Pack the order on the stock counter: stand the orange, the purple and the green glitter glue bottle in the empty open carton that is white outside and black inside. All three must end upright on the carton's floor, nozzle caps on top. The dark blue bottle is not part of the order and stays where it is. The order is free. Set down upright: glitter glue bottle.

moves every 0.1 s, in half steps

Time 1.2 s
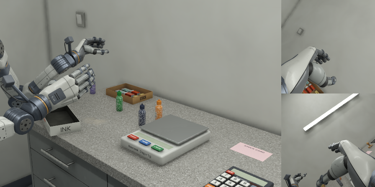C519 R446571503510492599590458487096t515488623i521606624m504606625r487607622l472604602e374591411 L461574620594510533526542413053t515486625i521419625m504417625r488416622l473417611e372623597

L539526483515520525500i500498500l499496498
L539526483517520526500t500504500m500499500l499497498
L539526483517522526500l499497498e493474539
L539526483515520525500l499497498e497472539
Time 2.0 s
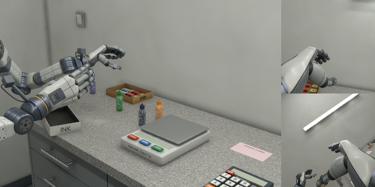C519 R446571503510492599590458487096t515488623i521606624m504606625r487607622l472604602e374591411 L478586612592539511483563424058t515490625i521417625m504416625r488416622l473417611e372612611

L539526483516520523500l499497498
L542526482515520525500l499497498
L542524482517520526500l499496498
L542524482517520526500l499496498
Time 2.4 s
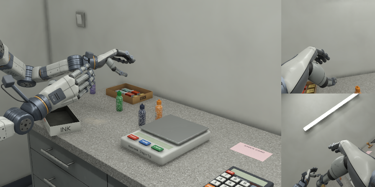C519 R446571503510492599590458487096t515488623i521606624m504606625r487607622l472604602e374591411 L488593607583556503457566439058t515490625i521417625m504416625r488416622l473418611e377605616

L541526484515520525500l499496498e527460522
L541526484515522525500
L541526484518522524500l499497498
L542526482518520524500l499497498
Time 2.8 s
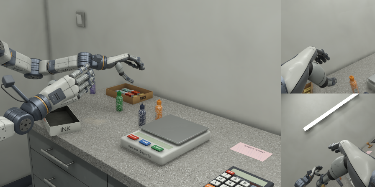C519 R446571503510492599590458487096t515488623i521606624m504606625r487607622l472604602e374591411 L496599603571570499437563455058t515490625i521417625m504416625r488416622l473418611e384598619

L542526480515520525500l499497498
L542526480515520525500l499496498
L542524480517520526500l499496498
L542524480518520524500l499496498
